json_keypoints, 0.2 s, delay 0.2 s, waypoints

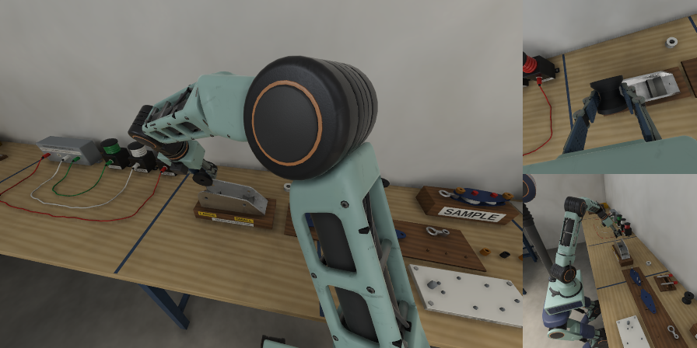R 472 442 197, 53 0 -85, 1 -100 1, 50. Base. Camera 4 152 616, 76 15 -64, 20 -98 0
{"arm": {"points": [408.1, 441.9, 298.8, 471.6, 476.9, 196.9, 472.4, 406.7, 197.5]}, "base": [0.0, 0.0, 0.000]}

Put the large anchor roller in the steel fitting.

{"arm": {"points": [416.9, 442.7, 297.3, 471.2, 472.0, 190.0, 472.1, 411.4, 191.1]}, "base": [-0.1, -0.5, 0.000]}
